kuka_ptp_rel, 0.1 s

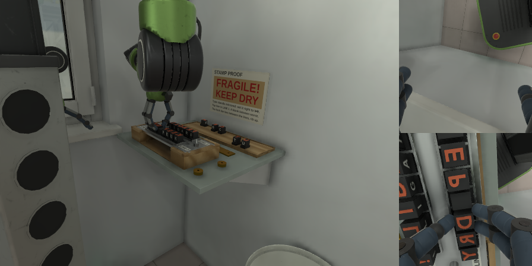R joints -46 -13 110 -35 -86 -108, 338 -34 79, -5 2 -100, -89 46 6, 20, tips 0 -21 145, 12 16 147, -12 17 147. L joints -22 -49 126 0 -97 2, 153 193 52, 32 -11 -94, -88 32 -34, 126, tips 0 75 145, 12 -74 147, -12 -74 147. Torso joints 791. Base. Camera -312 -472 309, 87 37 -31, 41 -91 4

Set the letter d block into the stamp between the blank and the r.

R: PTP_REL {A1 0.00, A2 0.03, A3 1.30, A4 0.04, A5 -1.09, A6 -0.76}
R: GRIP(25.4)
R: SET_thumb({thumb_x 0.0, thumb_y -1.4, thumb_z 0.1})
R: SET_index({index_x 0.0, index_y 2.4, index_z 0.1})
R: SET_middle({middle_x 0.0, middle_y 1.4, middle_z 0.2})
